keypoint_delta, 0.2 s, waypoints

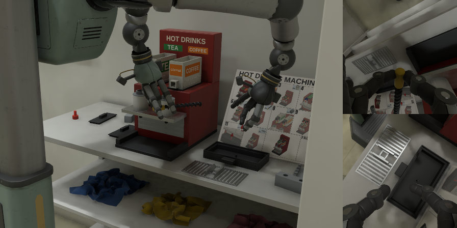R 240 422 1250, -42 91 3, -8 -8 99, 28, tips 0 -24 144, 23 102 129, 0 22 146, -23 103 129. L -45 363 1232, 24 97 10, -46 1 89, 8, tips 0 13 144, 23 -86 142, 0 -12 146, -23 -82 144. Base. Camera 576, 0 30 95, 100 -2 0

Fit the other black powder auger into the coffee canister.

R503502500502501495501500504t500500500i500500500m500500500r500500500 L483469498487501503488502523t500468479i500500500m500545465r500499500 B500500500
